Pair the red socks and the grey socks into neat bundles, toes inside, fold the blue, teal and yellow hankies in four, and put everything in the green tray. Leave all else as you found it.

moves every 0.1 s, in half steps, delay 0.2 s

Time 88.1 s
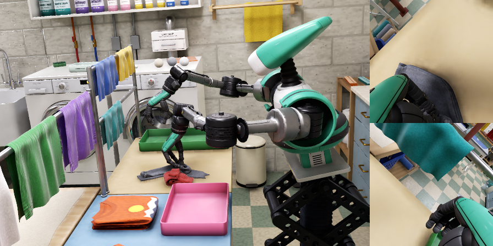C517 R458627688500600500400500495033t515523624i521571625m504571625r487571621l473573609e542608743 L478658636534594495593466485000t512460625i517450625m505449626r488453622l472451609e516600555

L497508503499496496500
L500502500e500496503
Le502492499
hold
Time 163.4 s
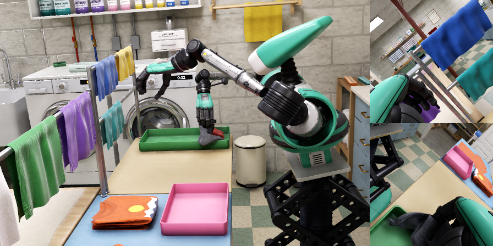C517 R513641710500600500503500400023t515527624i521565625m504565625r487560621l472562609e588601761 L462575592459591512587542475033t515477624i521430625m504429626r488429622l473426609e554572519

R505534506502496499500
R505538503502496499500
R507536502
R507532502
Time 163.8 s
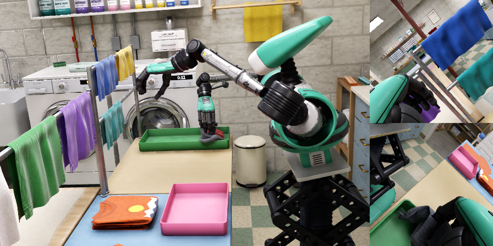C517 R515647712500600500506500400023t515527624i521565625m504565625r487560621l472562609e589601761 L462575592459591512587542475033t515477624i521430625m504429626r488429622l473426609e554572519

R510530500
R512526498
R513522497
R513522497
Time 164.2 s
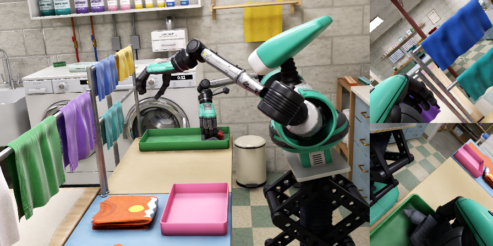C517 R516654713500600500507500400023t515527624i521565625m504565625r487560621l472562609e590600761 L462575592459591512587542475033t515477624i521430625m504429626r488429622l473426609e554572519

R512520498498500501500e510500500
R508518501
R507514499
R507512499
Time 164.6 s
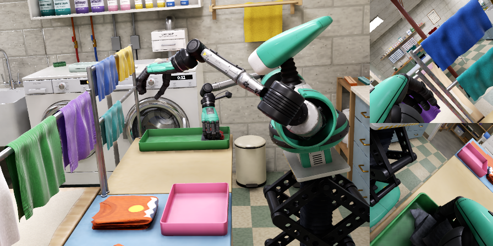C517 R519658712500600500507500400023t515527624i521565625m504565625r487560621l472562609e592599761 L462575592459591512587542475033t515477624i521430625m504429626r488429622l473426609e553573519

R506512501
R506512501
R503510500
R503508500
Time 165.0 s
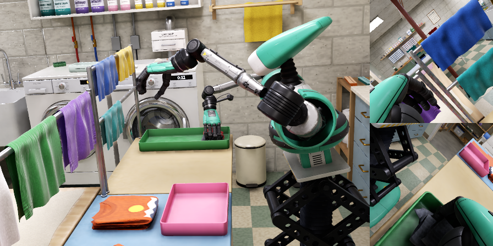C517 R520661712500600500507500400023t515527624i521565625m504565625r487560621l472562609e593599761 L462575592459591512587542475033t515477624i521430625m504429626r488429622l473426609e554573519

hold
hold
hold
hold
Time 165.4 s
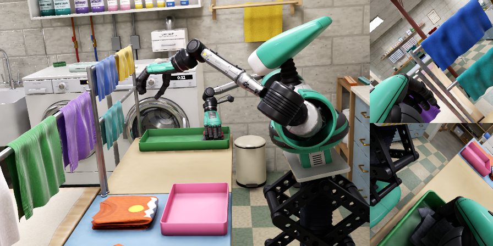C517 R520662712500600500507500400023t515527624i521565625m504565625r487560621l472562609e593598761 L462575592459591512587542475033t515477624i521430625m504429626r488429622l473426609e554573519

R498492501
R496484501
R493476501
R493476501
R490482503
R485488504
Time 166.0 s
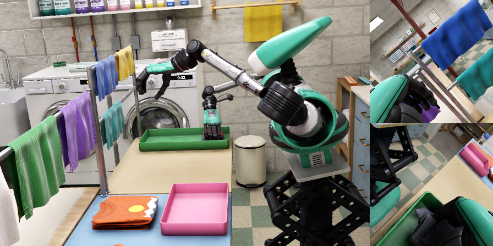C517 R519659712500600500507500400023t515527624i521565625m504565625r487560621l472562609e592599761 L462575592459591512587542475033t515477624i521430625m504429626r488429622l473426609e554573519

R481492505
R475494504500502500500
R469494507
R465494508500504500500
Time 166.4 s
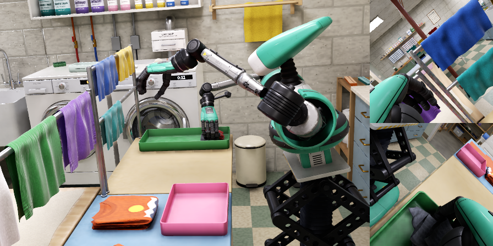C517 R516656713500600500506500400023t515527624i521565625m504565625r487560621l472562609e589601761 L462575592459591512587542475033t515477624i521430625m504429626r488429622l473426609e554573519

R461496508
R459498510502504499500
R459498510501504502500
R459498510501504502500
